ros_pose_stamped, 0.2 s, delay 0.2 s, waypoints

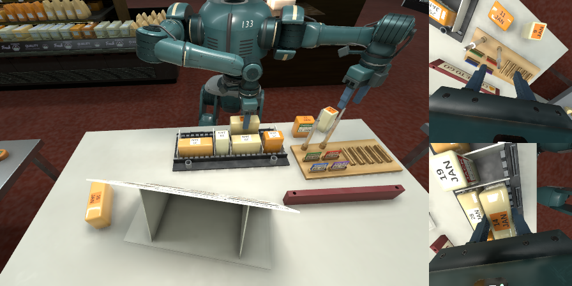R 322 96 119, 0 -1 -100, -97 -25 0, 45. L 302 421 232, 0 0 -100, -58 81 1, 57. Base. Camera 894 108 595, -67 -15 -73, -20 98 -2
right_pose: {position: {x: 0.3224, y: 0.0965, z: 0.1188}, orientation: {x: 0.791, y: -0.612, z: 0.001, w: 0.003}}
right_gripper: {position: 0.0449}
left_pose: {position: {x: 0.3016, y: 0.4208, z: 0.2318}, orientation: {x: 0.306, y: -0.952, z: -0.002, w: 0.002}}
left_gripper: {position: 0.0569}
base: {forward: 0.0000, left: 0.0000, turn_left: 0.000}

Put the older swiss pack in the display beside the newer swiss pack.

right_pose: {position: {x: 0.3223, y: 0.0963, z: 0.0922}, orientation: {x: 0.790, y: -0.613, z: 0.007, w: 0.000}}
right_gripper: {position: 0.0409}
left_pose: {position: {x: 0.3014, y: 0.4202, z: 0.2323}, orientation: {x: 0.311, y: -0.950, z: -0.001, w: 0.001}}
base: {forward: 0.0002, left: 0.0002, turn_left: -0.001}
